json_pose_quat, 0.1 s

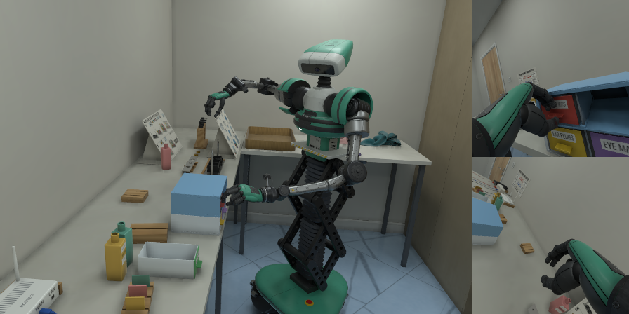R 435 -336 365, 34 3 -94, 94 9 34, 26, tips 15 27 124, 23 67 125, 7 67 125, -10 40 66, -22 39 59. L 639 182 121, 67 -46 -58, -69 -11 -71, 19, tips 15 -29 124, 24 -63 125, 6 -64 125, -10 -41 66, -21 -39 59. Base. Camera 1341 1364 719, -51 -81 -29, -85 52 4
{"right": {"position": [0.435, -0.336, 0.365], "rotation": [0.119, 0.663, 0.728, 0.127], "gripper": 0.026, "thumb": [0.015, 0.027, 0.124], "index": [0.023, 0.067, 0.125], "middle": [0.007, 0.067, 0.125], "ring": [-0.010, 0.040, 0.066], "little": [-0.022, 0.039, 0.059]}, "left": {"position": [0.639, 0.182, 0.121], "rotation": [0.105, -0.597, 0.658, -0.446], "gripper": 0.019, "thumb": [0.015, -0.029, 0.124], "index": [0.024, -0.063, 0.125], "middle": [0.006, -0.064, 0.125], "ring": [-0.010, -0.041, 0.066], "little": [-0.021, -0.039, 0.059]}, "base": [0.000, 0.000, 0.000]}

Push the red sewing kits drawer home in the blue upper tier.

{"right": {"thumb": [0.015, 0.026, 0.124], "middle": [0.006, 0.068, 0.125], "little": [-0.021, 0.039, 0.059]}, "left": {"position": [0.634, 0.186, 0.124], "gripper": 0.022, "thumb": [0.015, -0.028, 0.124], "index": [0.024, -0.066, 0.126], "middle": [0.007, -0.065, 0.125]}}
